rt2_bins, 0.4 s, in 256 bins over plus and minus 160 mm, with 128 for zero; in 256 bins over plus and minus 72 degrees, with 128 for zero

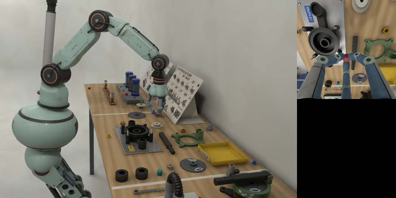R 450 -282 146, -1 0 -100, 83 -56 -1, 13, tips 0 -14 146, 11 7 146, -14 7 146. Base. Camera -14 -1560 641, 30 91 -30, 95 -29 5

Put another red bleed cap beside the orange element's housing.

0 128 128 128 128 128 128 254 128 128 128 128 128 128 128 128 128 132 161 135
